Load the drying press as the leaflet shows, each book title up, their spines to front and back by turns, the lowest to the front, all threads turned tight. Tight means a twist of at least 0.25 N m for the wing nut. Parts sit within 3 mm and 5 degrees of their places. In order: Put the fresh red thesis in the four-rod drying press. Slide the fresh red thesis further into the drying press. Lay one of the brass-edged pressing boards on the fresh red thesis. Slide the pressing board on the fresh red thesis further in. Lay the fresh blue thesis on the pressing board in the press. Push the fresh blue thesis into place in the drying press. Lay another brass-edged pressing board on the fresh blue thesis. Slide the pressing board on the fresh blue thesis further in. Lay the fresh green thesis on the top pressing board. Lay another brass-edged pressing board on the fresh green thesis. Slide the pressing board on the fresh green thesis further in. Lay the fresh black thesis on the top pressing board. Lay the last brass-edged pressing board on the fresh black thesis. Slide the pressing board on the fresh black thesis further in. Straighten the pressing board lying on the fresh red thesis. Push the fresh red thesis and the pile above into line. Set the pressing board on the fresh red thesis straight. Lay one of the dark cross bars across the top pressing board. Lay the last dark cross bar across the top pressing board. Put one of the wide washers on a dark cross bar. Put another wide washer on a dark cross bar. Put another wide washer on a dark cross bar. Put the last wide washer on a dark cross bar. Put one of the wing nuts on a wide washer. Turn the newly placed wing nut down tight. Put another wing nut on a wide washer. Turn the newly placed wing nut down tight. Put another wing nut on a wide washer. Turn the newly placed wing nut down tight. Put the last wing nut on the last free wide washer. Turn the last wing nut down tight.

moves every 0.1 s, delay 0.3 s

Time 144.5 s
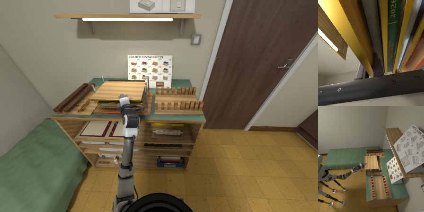C539 R443595396458502591501600499010e464656277 E500539

hold
hold
hold
hold
hold
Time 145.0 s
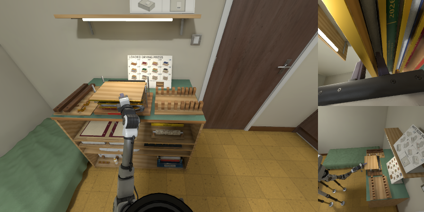C539 R443595396458501591501600499024e464656276 E500539

R500501501
R500502501
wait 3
R497499488
R494500475
